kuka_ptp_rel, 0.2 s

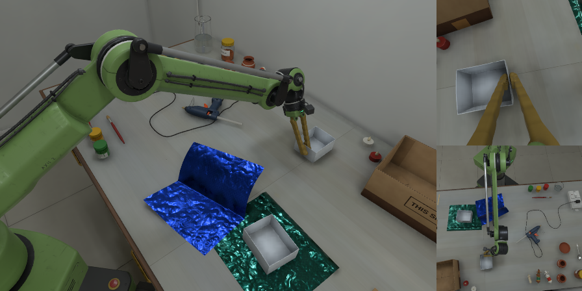R joints 48 62 117 -30 88 87, 594 -798 37, -36 -36 -86, -71 70 0, 1. Torso joints 172. Camera -173 -584 800, 70 9 -71, 13 -99 0

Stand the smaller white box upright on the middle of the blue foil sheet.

PTP_REL {A1 0.04, A2 -2.94, A3 -1.11, A4 -0.05, A5 -0.46, A6 -0.93}
GRIP(0.0)
